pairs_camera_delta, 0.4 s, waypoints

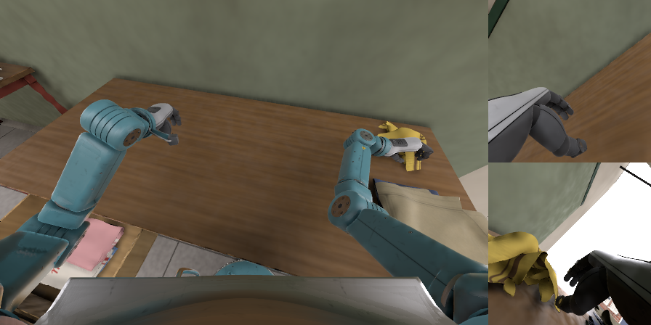R 592 -17 583, 70 49 52, 70 -32 -64, 30, tips 15 24 124, 21 69 125, 4 69 125. L -217 -97 510, 0 34 94, 0 94 -34, 50, tips 15 -14 125, 21 -80 125, 5 -80 125. Base. Head 0 55. Camera 1314, 0 -57 -82

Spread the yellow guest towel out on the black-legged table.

R: position x=+12 y=+10 z=+10 rotation rx=+0.0 ry=-0.1 rz=+0.0 grip=+1 thumb thumb_x=+0 thumb_y=+0 thumb_z=+0 index index_x=+0 index_y=+0 index_z=+0 middle middle_x=+0 middle_y=-1 middle_z=+0 | L: position x=+0 y=+0 z=+0 grip=+1 index index_x=+0 index_y=+0 index_z=+0 middle middle_x=+0 middle_y=+0 middle_z=+0 | base forward=+0 left=+0 turn_left=+0.0
